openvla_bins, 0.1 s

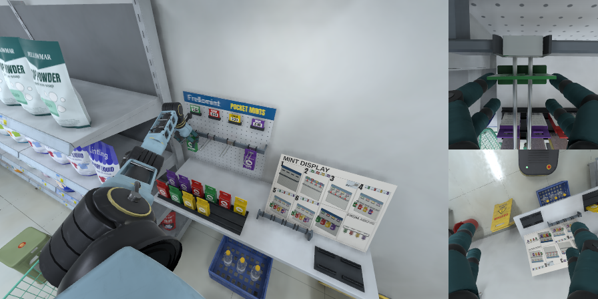R 348 116 125, 0 76 64, -70 -46 54, 112, tips 19 -66 131, 19 66 131, -19 66 131, -19 -66 131. L -186 -42 877, 13 55 83, 91 27 -32, 62, tips 19 39 131, 19 -40 131, -19 -38 131, -19 38 131. Base. Head 45 40. Camera 762, 0 -77 -64

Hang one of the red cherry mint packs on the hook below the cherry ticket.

128 128 128 128 128 128 255 128 128 128 128 128 128 128 128 128 128 128 128 127 129 126 128 128 128 141 128 128 128 128 128 128 128 128 128 128 128 128 128 128 128 128 128
